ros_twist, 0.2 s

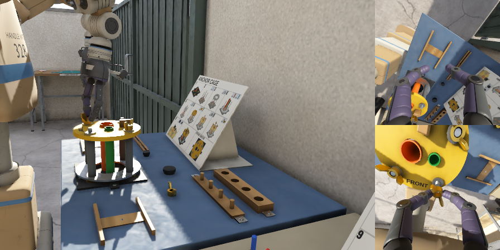R 247 -48 192, -20 -5 -98, 22 -97 0, 15, tips 0 -16 145, 0 16 146. L 307 300 222, 0 0 -100, 87 50 0, 32, tips 0 25 146, 0 -24 147. Base. Camera 163 -864 367, 40 88 -24, 91 -41 3

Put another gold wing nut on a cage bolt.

right_twist: {linear: {x: 0.003, y: -0.001, z: -0.039}, angular: {x: 0.02, y: -0.01, z: 0.00}}
right_gripper: {position: 0.001}
right_thumb: {thumb_x: 0.000, thumb_y: 0.000, thumb_z: 0.000}
right_index: {index_x: 0.000, index_y: 0.000, index_z: 0.000}
left_twist: {linear: {x: 0.000, y: 0.000, z: 0.000}, angular: {x: 0.00, y: 0.00, z: 0.00}}
left_gripper: {position: 0.032}
left_thumb: {thumb_x: 0.000, thumb_y: 0.000, thumb_z: 0.000}
left_index: {index_x: 0.000, index_y: 0.000, index_z: 0.000}
cmd_vel: {linear: {x: 0.000, y: 0.000}, angular: {z: 0.00}}
